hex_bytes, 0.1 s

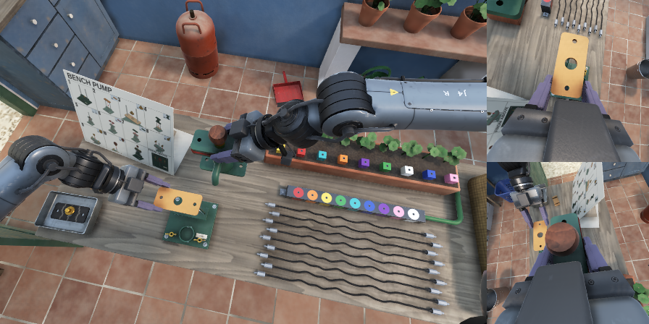R -52 496 236, -72 69 14, 19 0 98, 60. L -235 646 145, 62 77 -12, -19 -1 -98, 59. Base. Camera 880, 0 93 36, 100 0 0

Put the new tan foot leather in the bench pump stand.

8008008008008008007857FA80380680080080078E800800800
